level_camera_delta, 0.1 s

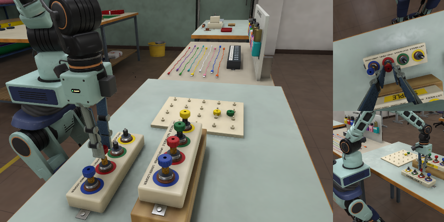R -159 314 454, 1 100 0, 26 0 97, 25. Base. Camera 1277, -2 46 89, 100 3 0

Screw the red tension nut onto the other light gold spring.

R500502500500500500476 B500500500
